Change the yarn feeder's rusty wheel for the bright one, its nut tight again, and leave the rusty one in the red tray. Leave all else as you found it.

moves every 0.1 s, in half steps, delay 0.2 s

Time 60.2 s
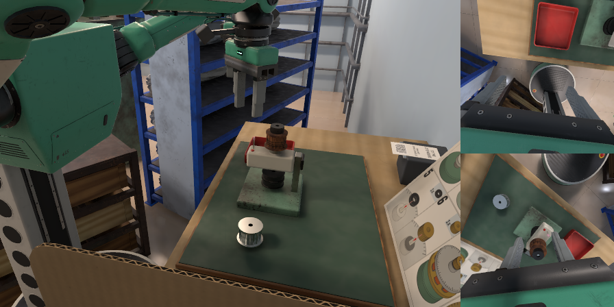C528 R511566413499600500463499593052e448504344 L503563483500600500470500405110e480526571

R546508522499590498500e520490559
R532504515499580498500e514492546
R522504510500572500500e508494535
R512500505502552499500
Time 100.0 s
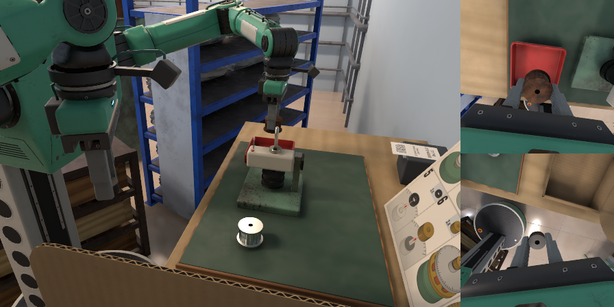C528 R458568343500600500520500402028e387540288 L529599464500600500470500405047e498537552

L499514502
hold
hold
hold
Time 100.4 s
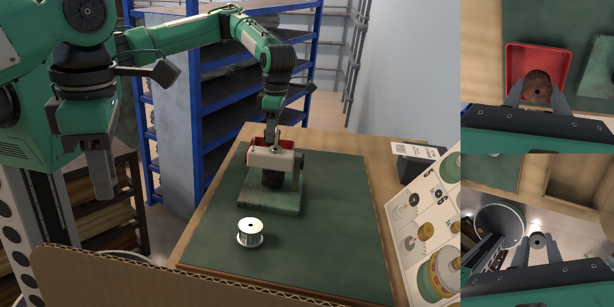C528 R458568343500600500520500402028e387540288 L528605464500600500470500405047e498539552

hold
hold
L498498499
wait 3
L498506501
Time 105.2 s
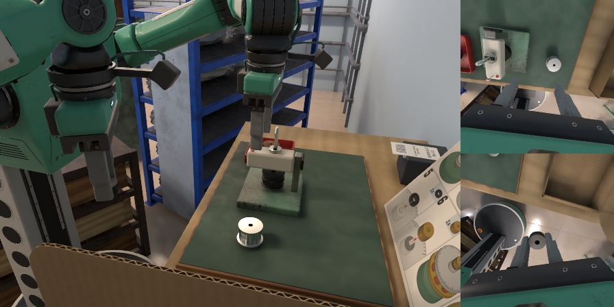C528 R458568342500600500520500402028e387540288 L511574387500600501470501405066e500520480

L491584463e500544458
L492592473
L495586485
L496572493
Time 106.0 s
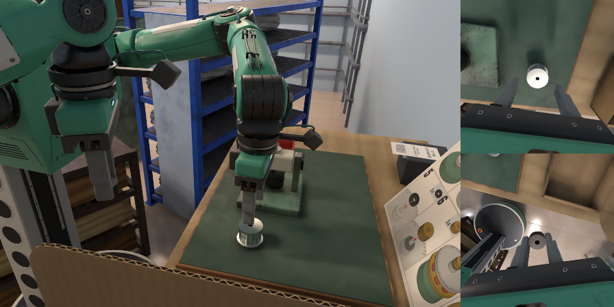C528 R458568343500600500520500402028e387540288 L509603376500600500470500405066e502535469

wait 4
L499498504
hold
L499498504
hold
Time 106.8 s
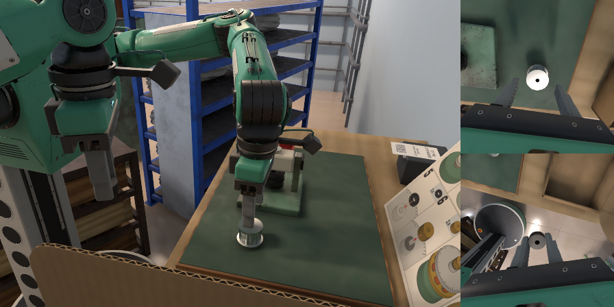C528 R458568342500600500520500402028e387540288 L509603377500600500470500405066e502536469

hold
L494510502
L492526500e500514494
L492544500e500518492
L494550502
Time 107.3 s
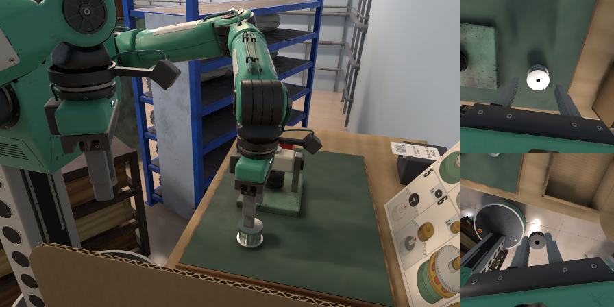C528 R458568343500600500520500402028e387540288 L509605377500600500470500405066e502537469

L497544503
L499528502
L499512502
L499502502
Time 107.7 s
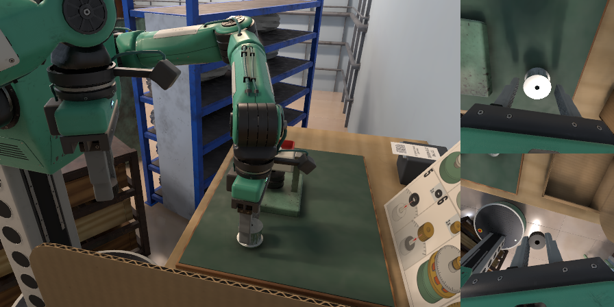C528 R458568342500600500520500402028e387540288 L508614376500600500470500405066e502541468

hold
hold
L501498502500500500460
L501498504500500500460
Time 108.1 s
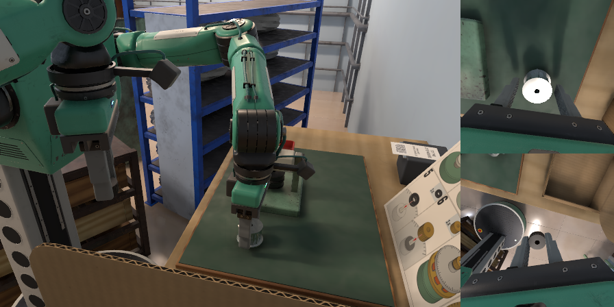C528 R458568342500600500520500402028e387540288 L508616376500600500470500405066e502541468

L499498502500500500460
L499498502498500501490
L499490502498500501490
L499478502500500500490
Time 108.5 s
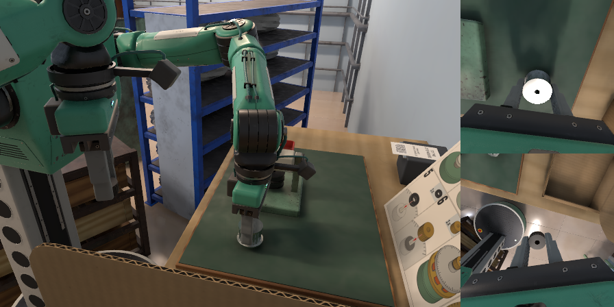C528 R458568342500600500520500402028e387540288 L508616376500600500470500405047e502541468

L499456502
L499434502
L499414502e491456505
L499398502e488450502
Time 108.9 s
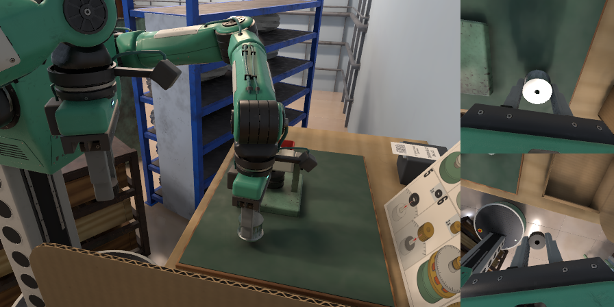C528 R458568342500600500520500402028e387540288 L509608377500600500470500405047e502538469

L499388504e486448502
L502388512e486448508
L507394523
L510404534
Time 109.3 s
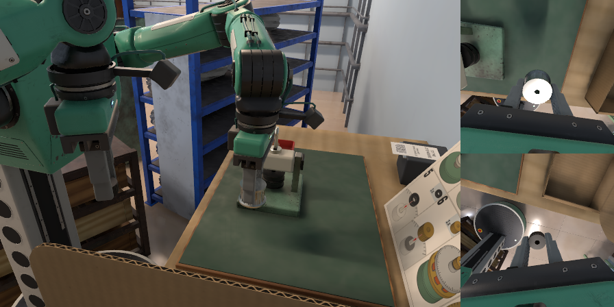C528 R458568342500600500520500402028e387540288 L509586377500600500470500405047e500526471

L516422547
L520440561
L527460575e511482564
L530478587e513488578
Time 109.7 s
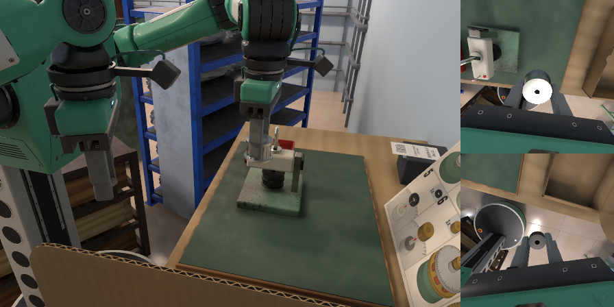C528 R458568342500600500520500402028e387540288 L512570386500600500470500405047e500519479

L533490597e515496585
L535496602e514504588
L533500595e510508583
L528506579e506510569
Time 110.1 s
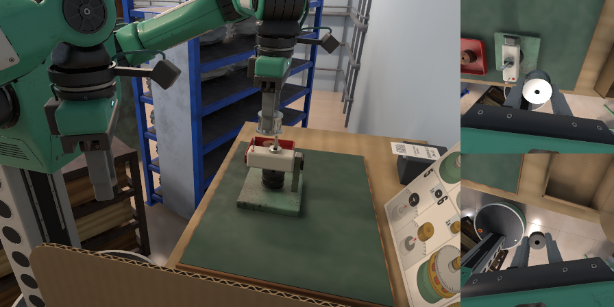C528 R458568343500600500520500402028e387540288 L519567405500600500470500405047e502517497

L519512557
L510516534
L503514518
hold
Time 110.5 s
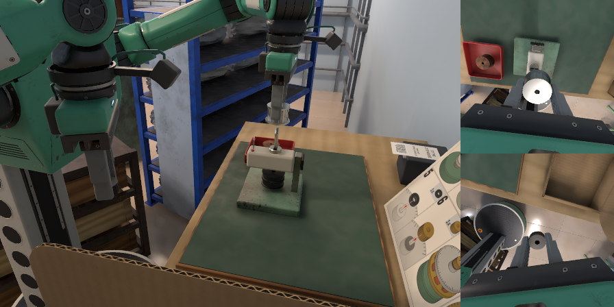C528 R458568343500600500520500402028e387540288 L524569417500600500470500405047e504519509

hold
hold
L499500502
L499502502
L499506502
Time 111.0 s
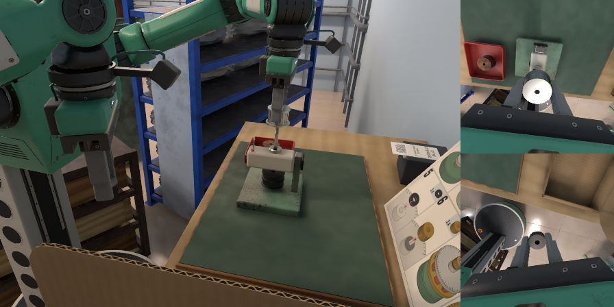C528 R458568342500600500520500402028e387540288 L524571418500600500470500405047e504520509

L499508502
L499510502
L499510502
L499510504
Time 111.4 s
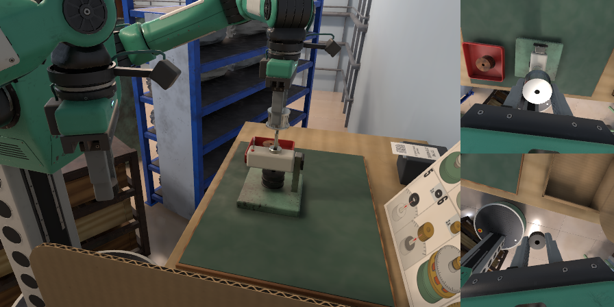C528 R458568343500600500520500402028e387540288 L524573418500600500470500405047e504521509

L499508504
hold
L499500502
hold
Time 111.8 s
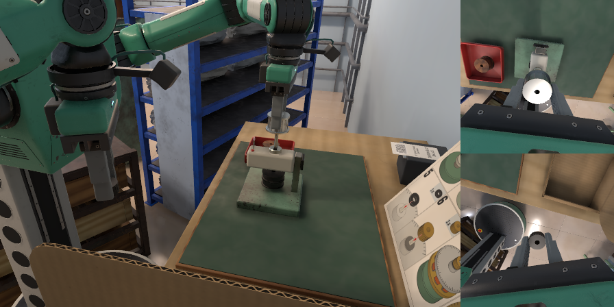C528 R458568343500600500520500402028e387540288 L524575418500600500470500405047e505522510

hold
L497508503
L497518503
L499528502
L499532502
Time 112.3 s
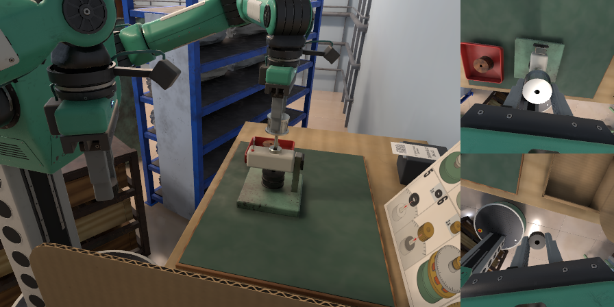C528 R458568342500600500520500402028e387540288 L524577418500600500470500405047e505523510

L499528502e504510499
L499520502
L499512502
L499512502
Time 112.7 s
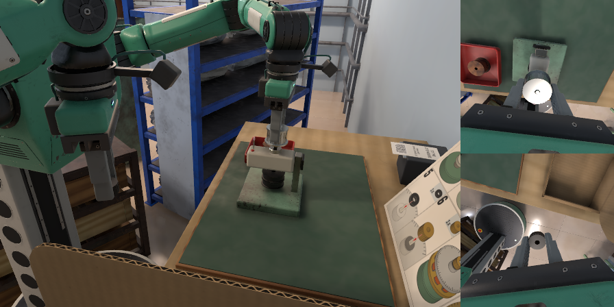C528 R458568343500600500520500402028e387540288 L524583418500600500470500405047e506525510

hold
hold
hold
L499506502498528501505
L499506502498556501500
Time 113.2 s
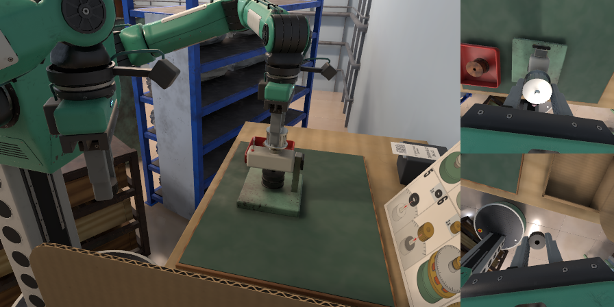C528 R458568343500600500520500402028e387540288 L524583418500600500470500405047e506525510

L499506502498570501500e504516501
L499506502500572500500
L499506502500574500500
L499506502500572500500
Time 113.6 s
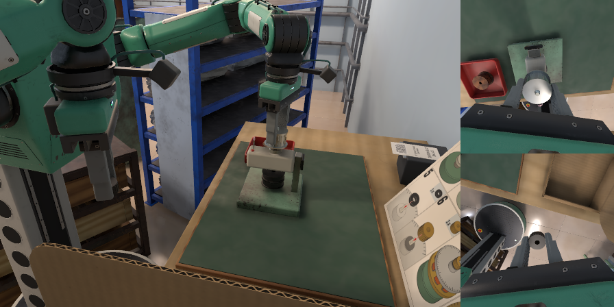C528 R458568343500600500520500402028e387540288 L524584418500600500437500422047e507528510

L497506503500572500500e505516496
L497504503500568500500
L498504501500544500500
L498498501500518500500
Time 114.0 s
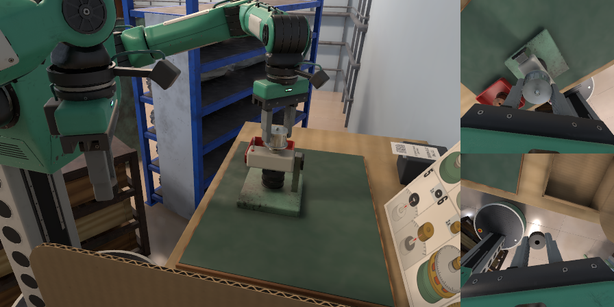C528 R458568343500600500520500402028e387540288 L524584418500600500407500463047e507531510

hold
hold
hold
hold
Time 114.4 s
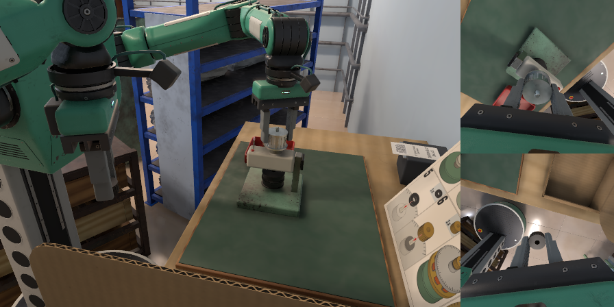C528 R458568343500600500520500402028e387540288 L524585418500600500403500475046e508531510

L497498503500490500500
L497500503500480500500
L499500502498484501500
L499502502
L499502502500498500500
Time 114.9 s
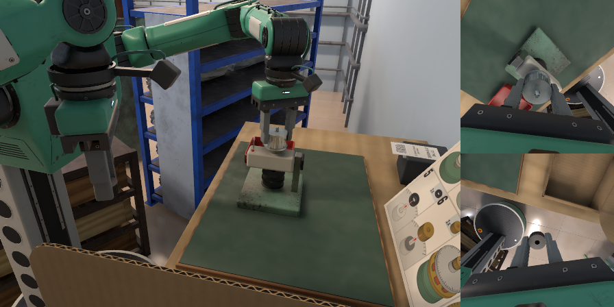C528 R458568342500600500520500402028e387540288 L524585418500600500406500467046e508531510

hold
hold
L499502502500498500526
hold
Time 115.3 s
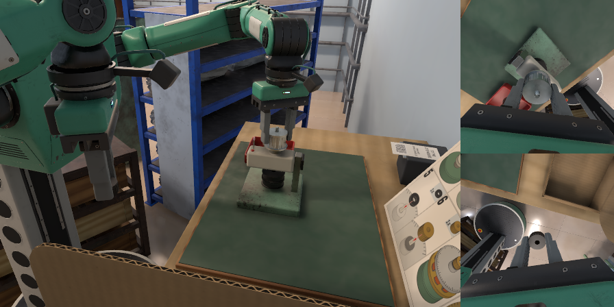C528 R458568342500600500520500402028e387540288 L524585418500600500406500466046e508531510

hold
hold
L497496503
L499484502
R499498504 L499468502e495482497
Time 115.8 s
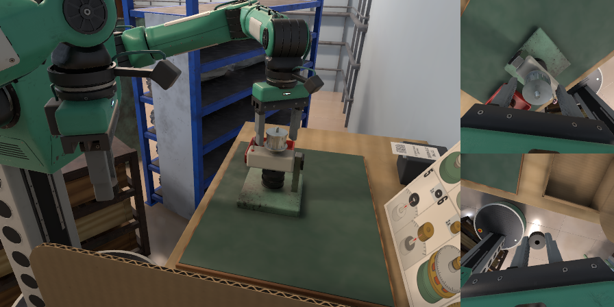C528 R458568342500600500520500402028e387540288 L524585418500600500406500466072e508531510

R508498514 L499450502e493474496
R518498526 L497442505e493474496
R534500542 L496444514e493478504
R546502557 L492454528e493482519
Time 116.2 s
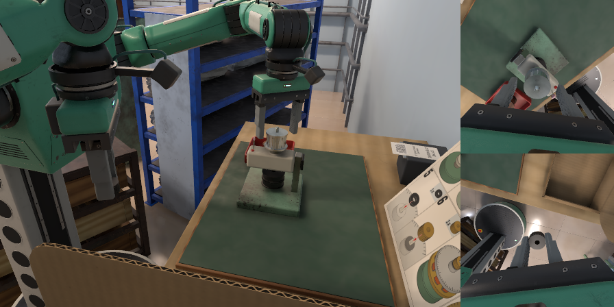C528 R459568344500600500520500402028e390539289 L524578418500600500406500465072e506527510

R559502572e586474528 L484464551e492486544
R567500582e596472536 L476474574e489492568
R570500587e601474545 L470484595e487498588
R573502589e600480549 L465490605e481506598
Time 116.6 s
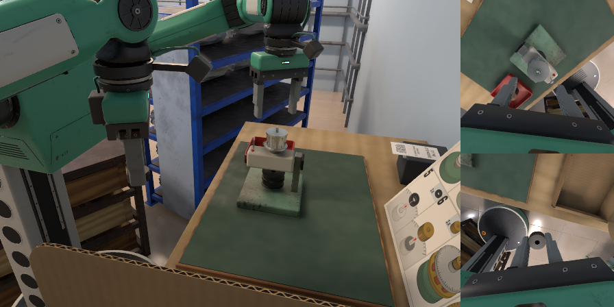C528 R470569356499600500520500402028e407534294 L522569425500600500406500465072e504523519

R572502587e598482556 L464496609e477510603
R572502585e593486560 L464498609e470514603
R572502585e590488565 L464498609e464514603
R572502585e588490572 L462498610
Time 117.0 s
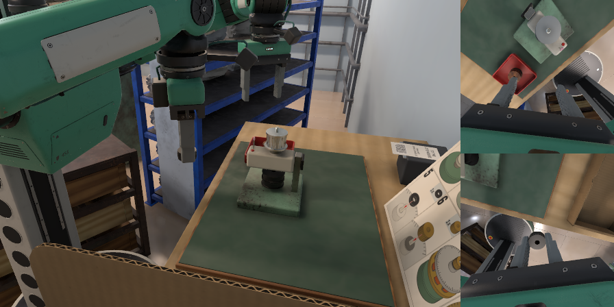C528 R485569374499600500520500402028e427529306 L515568446500600500406500465072e499524540

R572502585e583492573 L463496607
R572502585e578494579 L464498603
R572504585e573496582 L468498589
R571502583e568500586 L473498571
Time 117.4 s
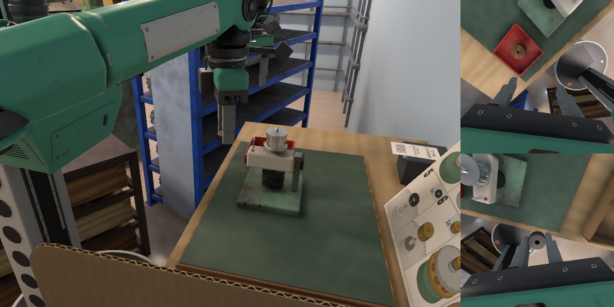C528 R500570391499600499520500402028e445527321 L508568468501600500406500465072e489528561

R568502582e562502588 L481496548
R567504576502500499500e556504588 L488498531
R557510564 L494498514
R545514551 L495498504
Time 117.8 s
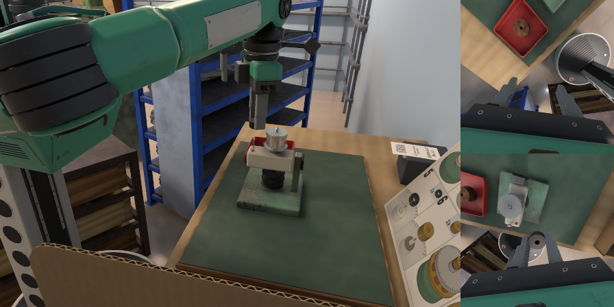C528 R515571409499600499520499402028e458527340 L504568482500600500406500465072e482532571

R528518531
R513516515
R501510504
hold
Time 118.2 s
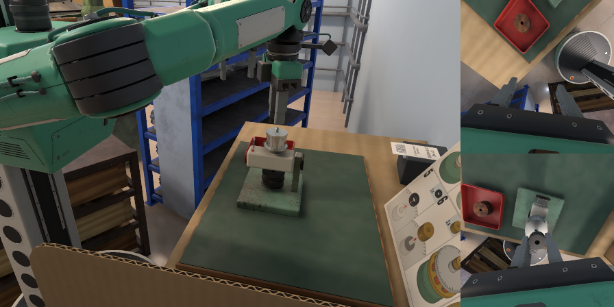C528 R524575419499600500520500402028e463529349 L503568483500600500406500465072e482532572

hold
hold
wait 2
R496500495 L496498495
R496500493
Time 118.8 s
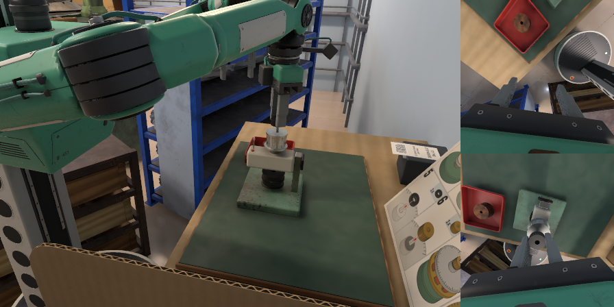C528 R524576419500600500520500402028e463529349 L503568483500600500406500465072e482532572

L496498495
hold
hold
hold
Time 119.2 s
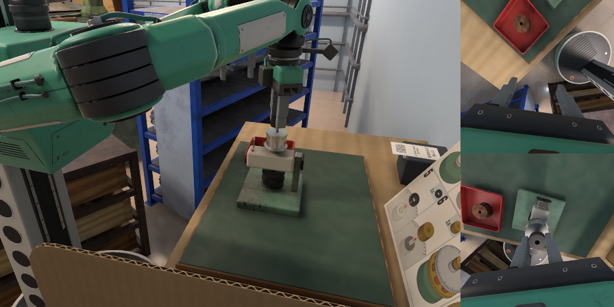C528 R524576418500600500520500402028e463529348 L503568483500600500406500465072e482532571

hold
R498500501 L498498499
R498504501
R498506501
R498506499
R498506499
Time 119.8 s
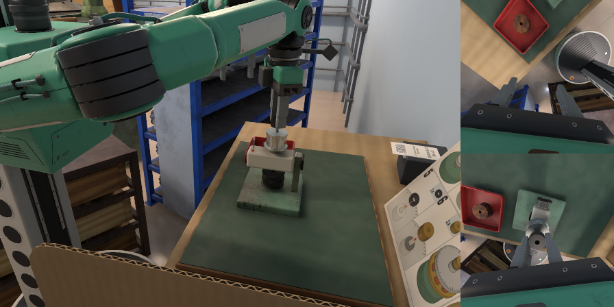C528 R524577419500600500520500402028e463530348 L503568483500600500406500465072e482532571

R498506499
R498506499
hold
hold
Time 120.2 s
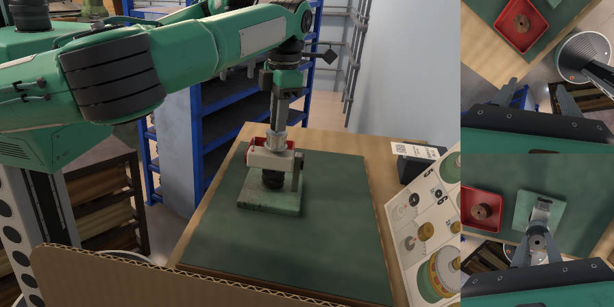C528 R524578419500600500520500402028e463531348 L503568483500600500406500465072e482532571

R498500499500544500500
R498500499500590500500
R498500499500614500500e497482505
R498500499500614500500
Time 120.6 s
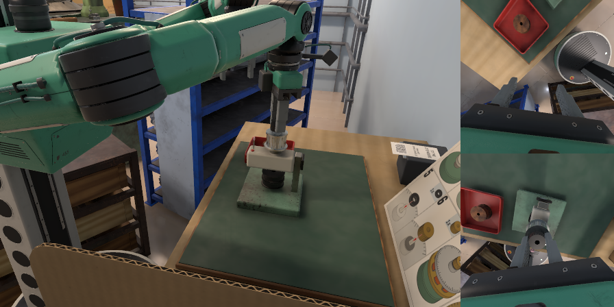C528 R524578419500600500500500400028e463530348 L503568483500600500406500465072e482532571

R498500499500614500500
R498500499501614502500
R498500499501614502500e495482506
R498500499500614500500
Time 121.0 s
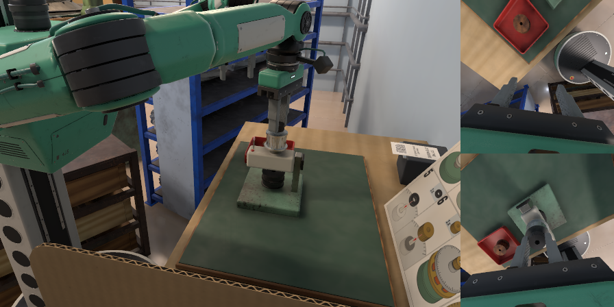C528 R524578419500600500427500432028e462526349 L503568483500600500406500465072e482532571

R498500499500614500500
R498500499501614502500
R498500499501614502500e495478510
R498500499501614502500
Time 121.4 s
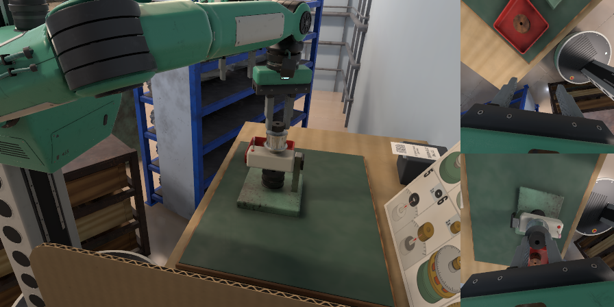C528 R524579419500600500400500506028e460521350 L503568483500600500406500465072e482532571

R498500499501614502500
R498500499501614502500
R498500499501614502500e494476514
R498500499501614502500
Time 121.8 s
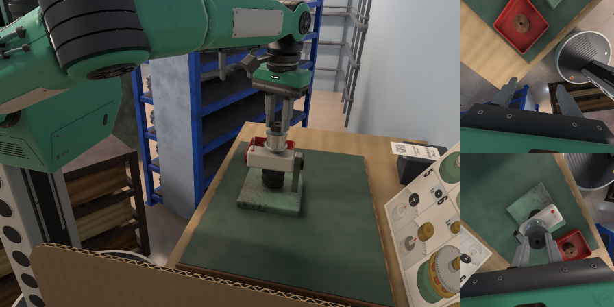C528 R524579418500600500436501577028e459516351 L503568483500600500406500465072e482532571

R498500499502614501500
R498500499502614501500
R498500499502614501500e492472521
R498500499502614501500
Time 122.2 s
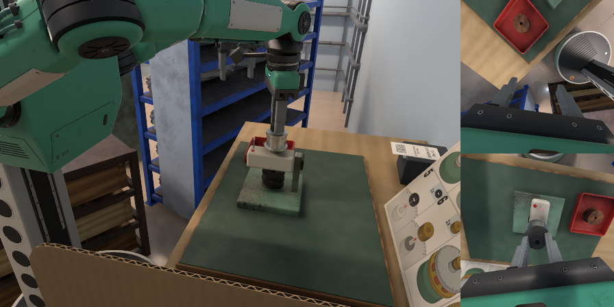C528 R524579418500600500512500599028e457510354 L503568483500600500406500465072e482532571

R498500499501614502500
R498500499501614502500
R498500499501614502500
R498500499501614502500
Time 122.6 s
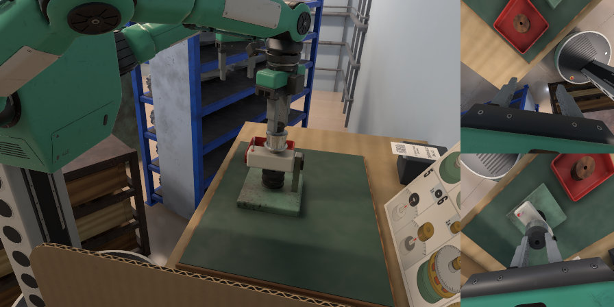C528 R524579418500600500581500559028e454503359 L503568483500600500406500465072e482532571

R498500499501614502500e490470534
R498500499501606502500
R498500499501568502500
R498500499500528500500
